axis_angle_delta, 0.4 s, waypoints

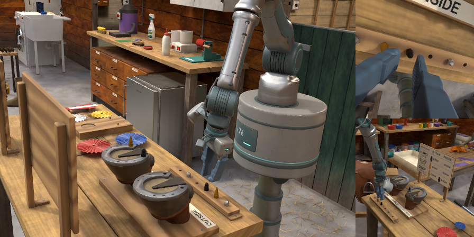R 453 235 61, 2 -17 -99, 17 -97 17, 24. Base. Camera 1004 1180 622, -40 -85 -34, -91 40 5

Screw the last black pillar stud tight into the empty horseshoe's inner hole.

position: 0.0 -0.5 -4.5; rotation: -0.05 0.01 -1.00 0.5
base: 0.0 0.0 0.0
